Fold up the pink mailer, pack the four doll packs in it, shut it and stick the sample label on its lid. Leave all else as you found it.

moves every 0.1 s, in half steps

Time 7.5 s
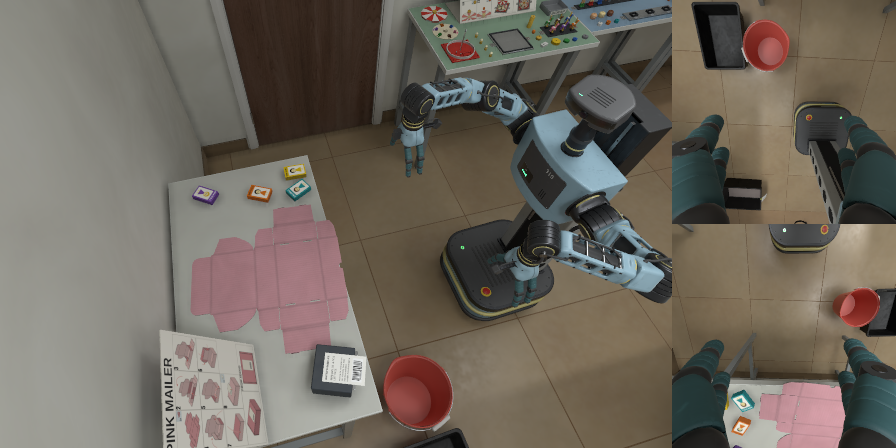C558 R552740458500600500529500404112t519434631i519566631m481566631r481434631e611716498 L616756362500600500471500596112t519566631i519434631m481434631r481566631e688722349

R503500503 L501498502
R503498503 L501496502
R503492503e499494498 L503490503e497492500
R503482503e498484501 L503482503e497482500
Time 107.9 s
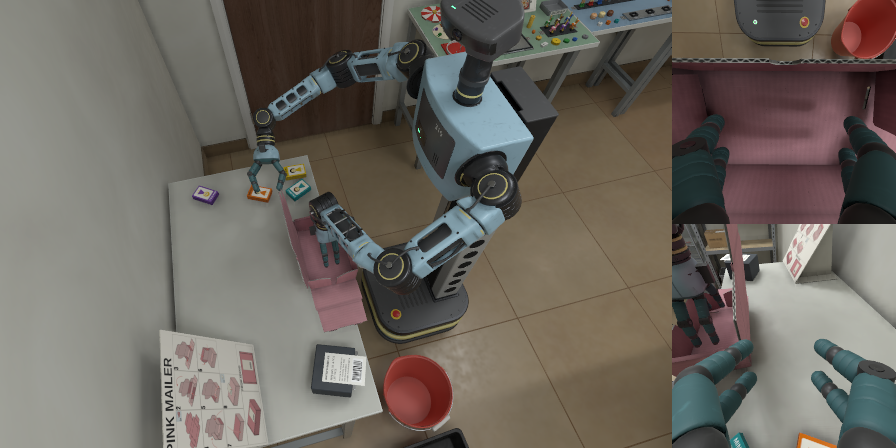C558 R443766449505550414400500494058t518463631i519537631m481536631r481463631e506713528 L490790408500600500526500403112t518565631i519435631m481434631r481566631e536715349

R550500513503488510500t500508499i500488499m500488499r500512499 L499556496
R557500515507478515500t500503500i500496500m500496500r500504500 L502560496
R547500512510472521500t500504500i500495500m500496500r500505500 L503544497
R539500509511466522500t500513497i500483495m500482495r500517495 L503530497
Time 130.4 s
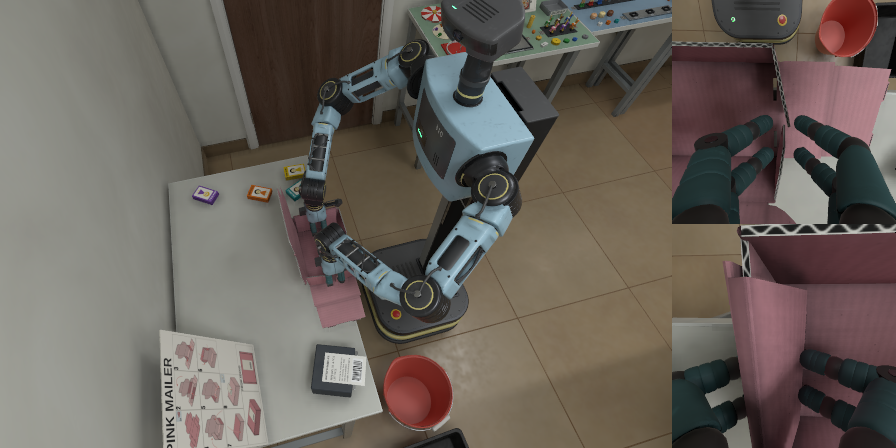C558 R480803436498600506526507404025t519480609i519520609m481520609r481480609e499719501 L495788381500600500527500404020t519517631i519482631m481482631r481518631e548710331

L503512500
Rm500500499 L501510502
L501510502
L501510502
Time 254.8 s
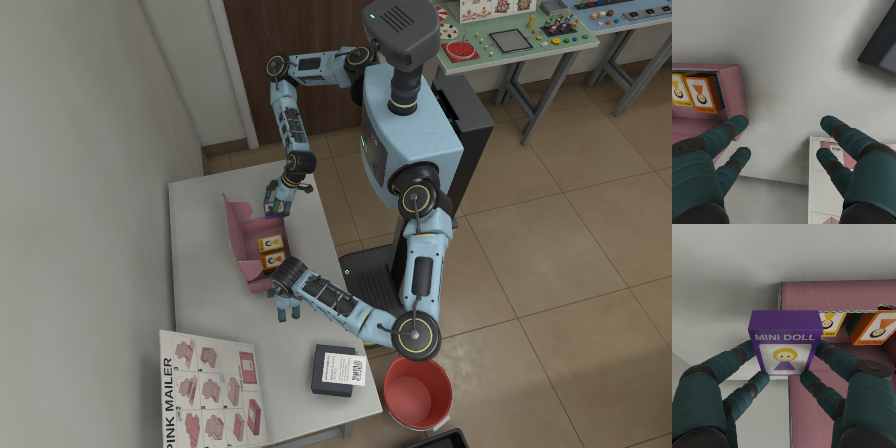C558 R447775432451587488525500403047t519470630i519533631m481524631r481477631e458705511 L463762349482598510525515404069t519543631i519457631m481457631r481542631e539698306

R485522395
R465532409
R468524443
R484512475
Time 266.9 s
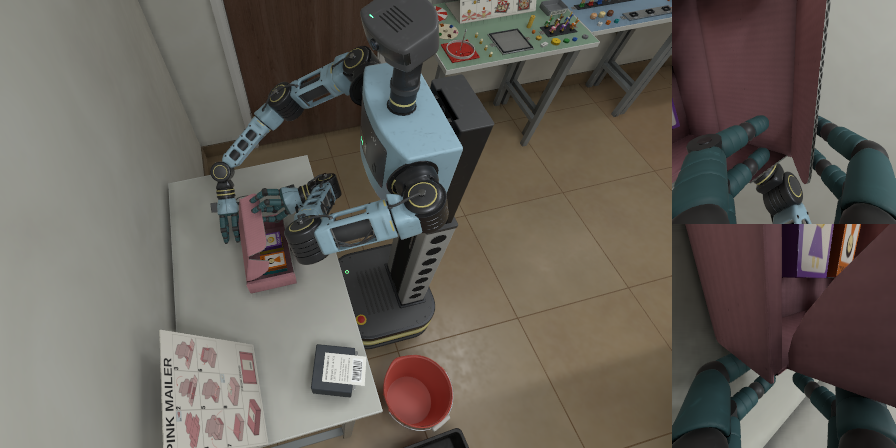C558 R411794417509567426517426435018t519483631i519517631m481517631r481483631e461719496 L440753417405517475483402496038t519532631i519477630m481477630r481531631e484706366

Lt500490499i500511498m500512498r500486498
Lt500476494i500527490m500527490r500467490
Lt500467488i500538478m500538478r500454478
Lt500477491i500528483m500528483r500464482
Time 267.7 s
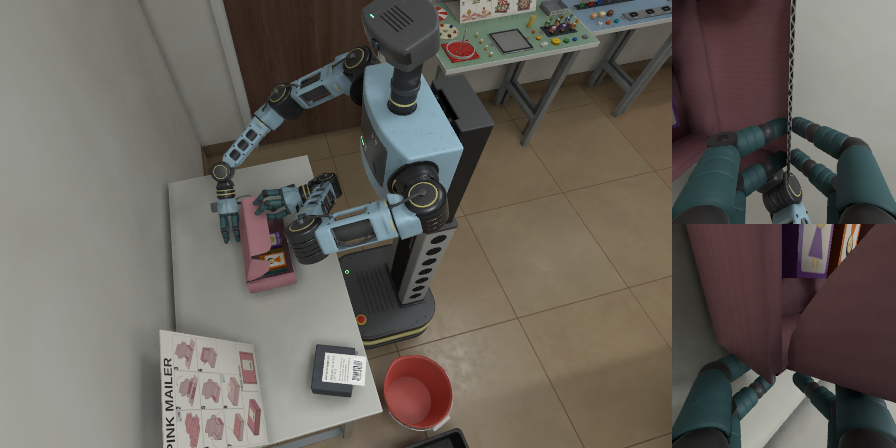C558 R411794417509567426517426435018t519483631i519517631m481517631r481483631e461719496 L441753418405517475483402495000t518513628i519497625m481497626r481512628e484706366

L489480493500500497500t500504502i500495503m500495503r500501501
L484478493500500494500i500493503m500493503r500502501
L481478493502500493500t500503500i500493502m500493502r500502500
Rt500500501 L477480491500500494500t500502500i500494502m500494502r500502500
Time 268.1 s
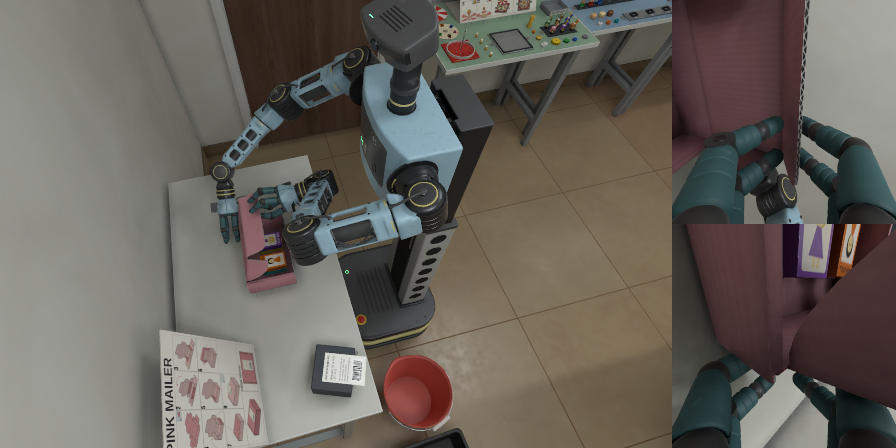C558 R411794417509567426517426435017t519484630i519517631m481517631r481483631e461719496 L438749417405520475481402495010t518517630i519491629m481491629r481517630e483703363

L475482489500500494500t500499500i500498501m500498501r500498500
L474484491502500496500r500498500
L479486494502500496500t500499500i500500501m500500501
L506486500t500502500i500496501m500496501r500502500
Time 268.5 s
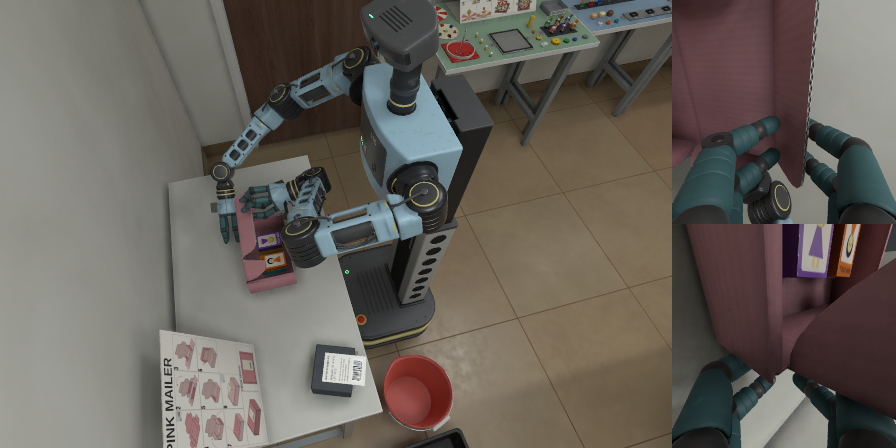C558 R411794417509567426517426435017t519484631i519517631m481517631r481483631e461719497 L433746415406523475477403494012t518517630i519489630m481489630r481516630e483700361

L535486507t500508501i500488502m500488502r500508501e497492505
L557484515t500511501i500484501m500484501r500512501
L560478515i500486500m500486500r500511500
L543452511i500491500r500508500
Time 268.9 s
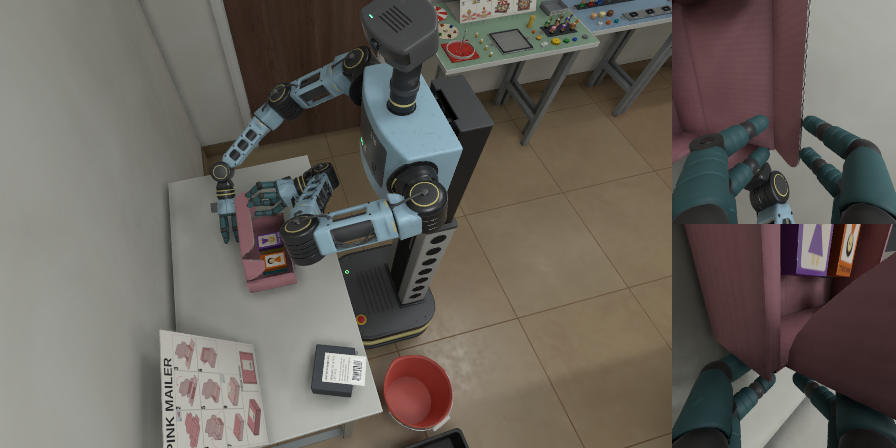C558 R411794417509567426517426435017t519484631i519517631m481517631r481483631e461719497 L441743417406524475477403494035t518527631i519475631m481475631r481526631e482699362

L521424503500500503500r500503500
L500406497
L486408493498498504500
L458438488498498504500
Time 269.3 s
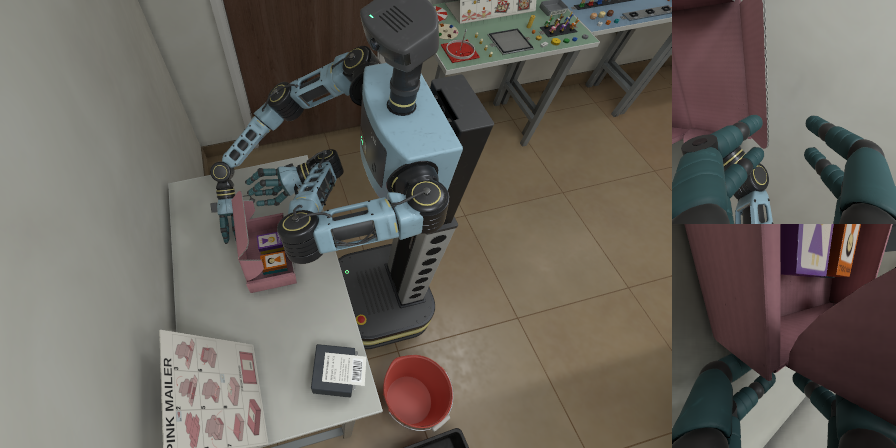C558 R411794417509567426517426435017t519484631i519517631m481517631r481483631e461719497 L442729418406523475477403494041t518528631i519471631m481471631r481530631e481692360

L438474482500500506500
L446496483
L473500489500500503500
hold
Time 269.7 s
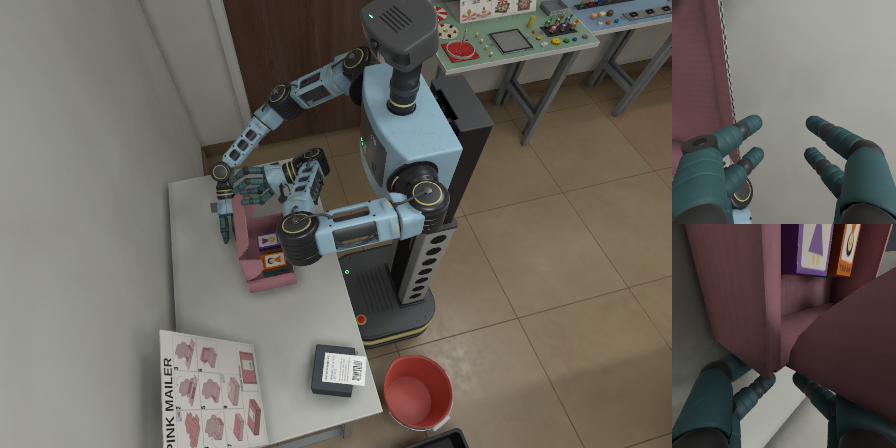C558 R411794417509567426517426435017t519484631i519517631m481517631r481483631e461719497 L433726415406521475480402495041t518528631i519471631m481471631r481529631e482690357

hold
hold
hold
R503498500 L482500494502504493500
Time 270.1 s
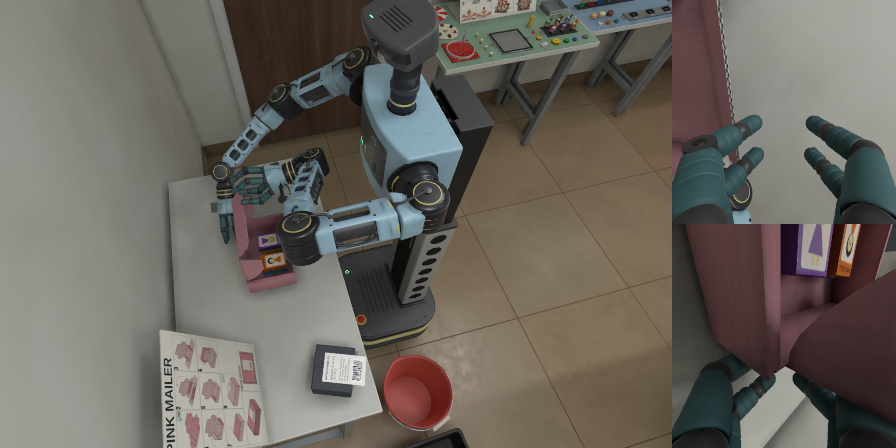C558 R411794417509567426517426435017t519484631i519517631m481517631r481483631e461719497 L433726415406521475480402495041t518528631i519471631m481471631r481529631e482690357

R503498503500502500500 L465502490504506486500
R504498505500504500500 L468512490
R505498506500506500500 L487526498
L517532504500502503500
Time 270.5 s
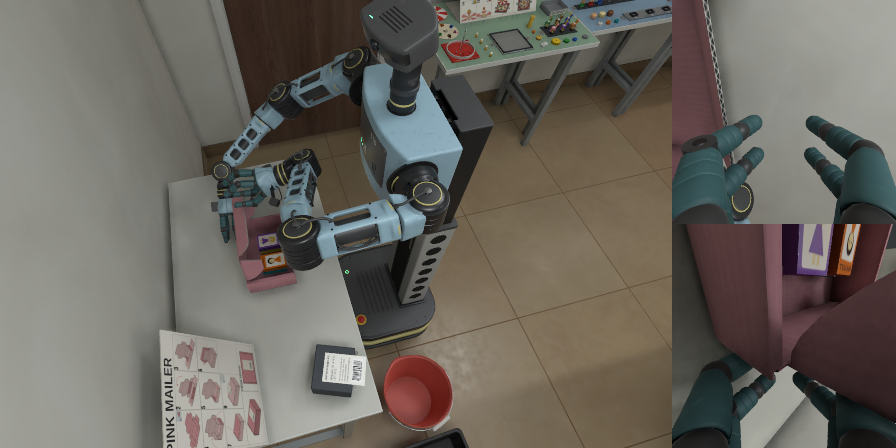C558 R411794418507567426516426435017t519484631i519517631m481517631r481483631e461719498 L427728414406527477474404494041t518528631i519471631m481471631r481529631e482689354

L539534509498502507500
L550536510498502510500
L552542511496500511500
L547546510m500498501
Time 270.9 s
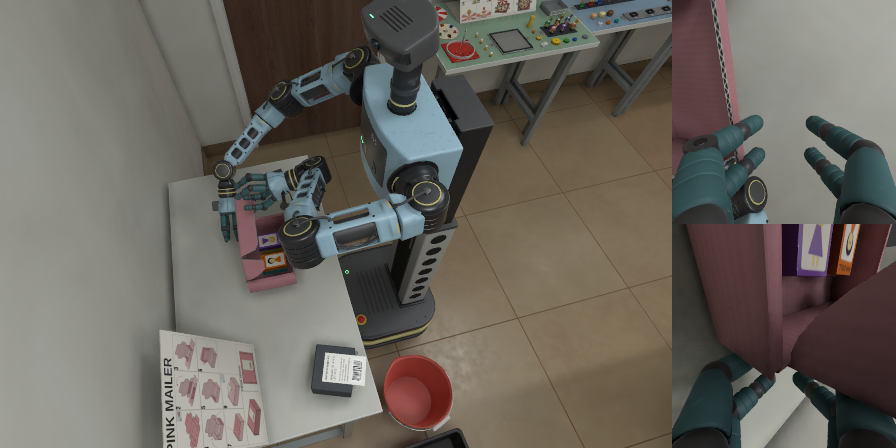C558 R411794419507567426515426435017t519484631i519517631m481517631r481483631e461719499 L434733416405523478478403495040t518528631i519472631m481473631r481529631e482694358

L545548509500500503500i500498500
L538548507502500496500m500497501
L531548505502500490500i500497500
L521540503505500478500m500496501
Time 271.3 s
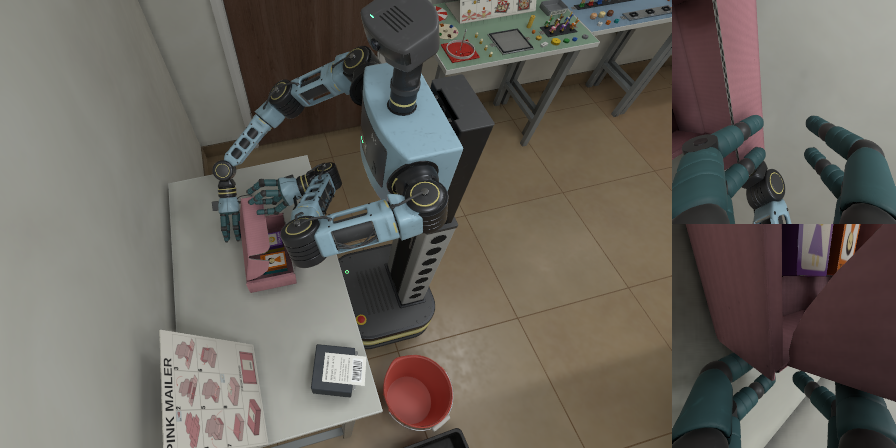C558 R411794419507567426515426435017t519484631i519517631m481517631r481483631e461719499 L441743418405523478477403495040t518528631i519472631m481473631r481529631e483700361

L514528501508500467500e504500483
L508520501510500460500i500497500m500496500e505496475
L508518501511500457500m500495500e506498474
L506518500511500457500e508502472
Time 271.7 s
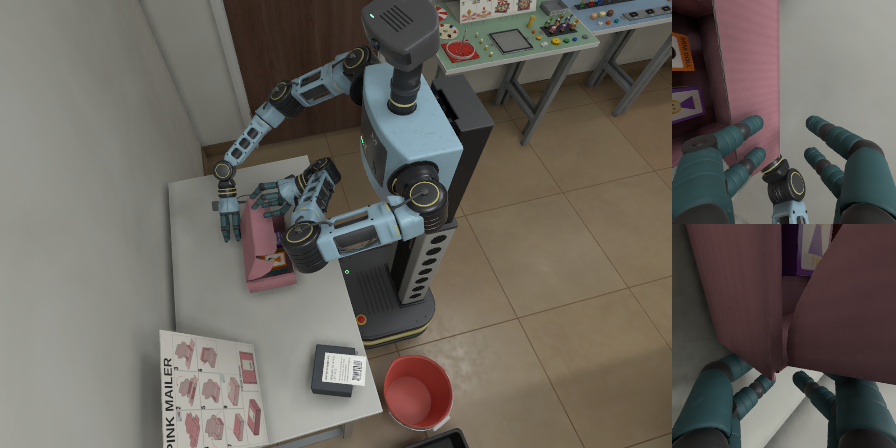C558 R411794419507567426515426435017t519484631i519517631m481517631r481483631e461719499 L443748418413545479456411490040t518528631i519473631m481473631r481529631e484700357

L504518499511500457500i500496501e508500472
L502520499511500457500i500495501m500494501
L502522499511500457500m500493501
L502522499511500457500
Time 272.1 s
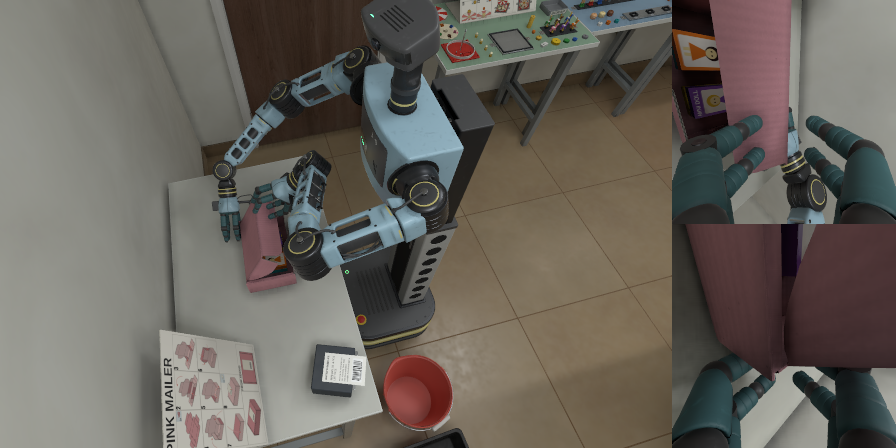C558 R411794419507567426515426435017t519484631i519517631m481517631r481483631e461719499 L444752418429568483434427485041t518529631i519471631m481472631r481529631e485700353

L502524499511500457500i500496501
L502526499509500458500
L502528499509500458500
L502530499510500460500i500499500
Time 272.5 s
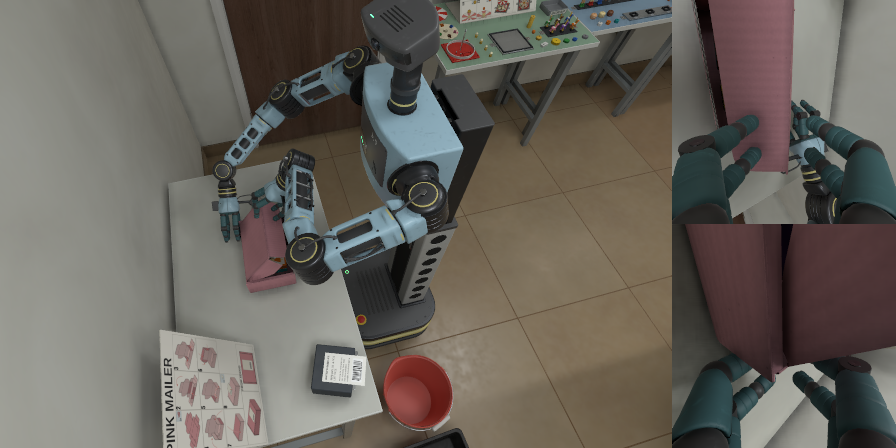C558 R411794419507567426515426435017t519484631i519517631m481517631r481483631e461719499 L445756418450586488416449481044t518529631i519468632m481468631r481529631e486702350

L504532499510500463500i500501500m500499501
Rt500499500 L507542499i500502500
L511554501500500497500i500503500m500501501
Rt500499499 L511562501494500518500i500504500m500502500
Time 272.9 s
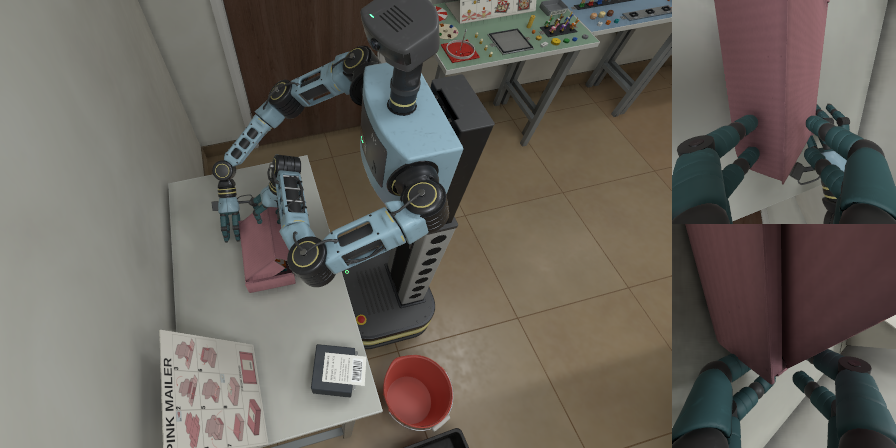C558 R411794419507567426515426435018t519483631i519517631m481517631r481483631e461719499 L447764419465593492409464479045t518529631i519467632m481466632r481529631e487705350

L508556501492500531500i500505500m500504500
L506538500494500526500m500505500
Li500506499m500506499
Lm500506499
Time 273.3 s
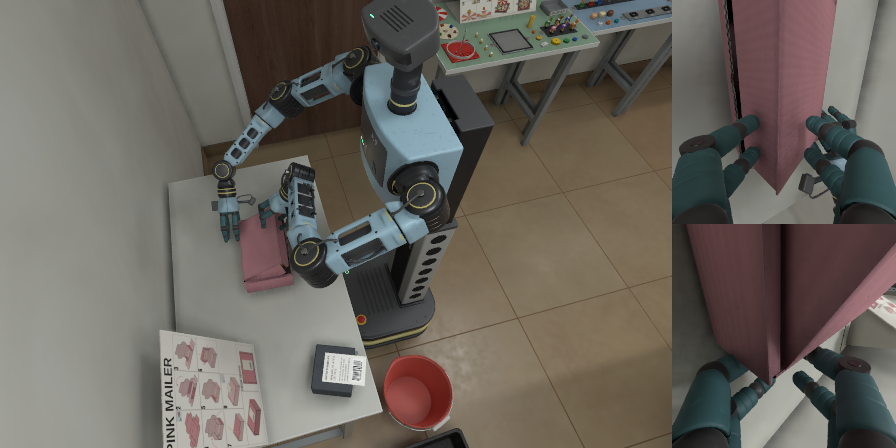C558 R411794419507567426515426435018t518483631i519516631m481517631r481483631e461719499 L448771419453588489415452480044t518529631i519469632m481467632r481529631e488708352

Rt500501500 Li500505499m500506499
hold
Rt500501501i500501500 Li500504500m500505500
Lm500505500
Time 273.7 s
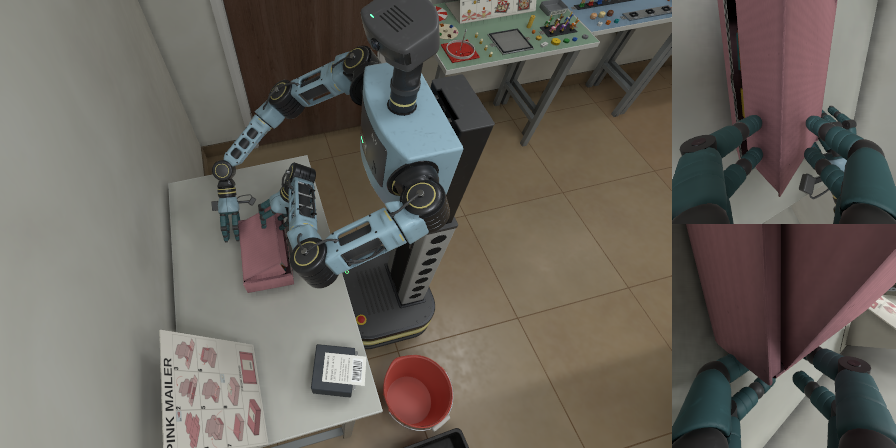C558 R411794419507567426515426435017t518483631i519516631m481517631r481483631e461719499 L448771419453587489415451481041t518529631i519472631m481470631r481529631e488708352

hold
hold
hold
Li500501500
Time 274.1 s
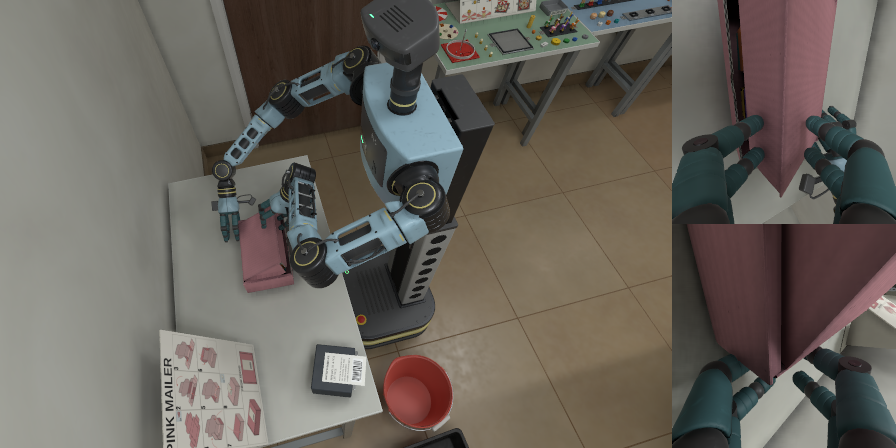C558 R411794419507567426515426435018t518483632i519517631m481517631r481483631e461719499 L448771419452587489415451481039t518529631i519473631m481472631r481529631e488708352

L496506498498500507500m500503500
L494516500498500513500
Rt501501499 L494526500497502518500i500501500m500502500
L500530500496502519500i500499500
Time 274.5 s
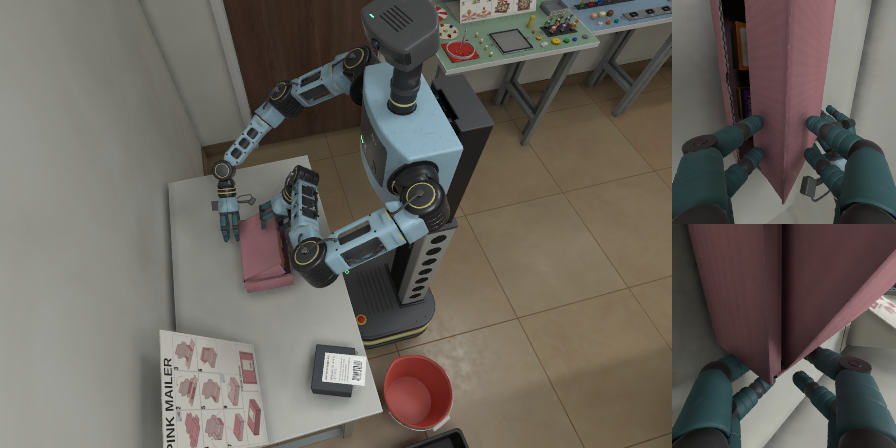C558 R411794419507567426515426435017t519483631i519517631m481517631r481483631e461719499 L447774419447584488418445482040t518529631i519473631m481472631r481529631e488710352

L507532499496500519500
L511530501496500517500
L511526501498500513500
L507516499m500501500
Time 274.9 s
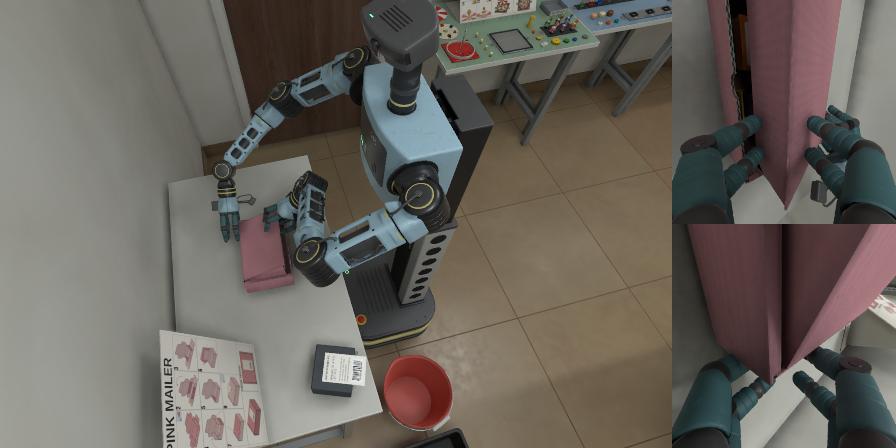C558 R411794419507567426515426435017t519484631i519517631m481517631r481483631e461719499 L449779420440579487423439483042t518529631i519471631m481472631r481530631e489713354

hold
Rt499500500 Lr500499499
hold
Lt501499499
L503502497r500498500
L507504496500502500500
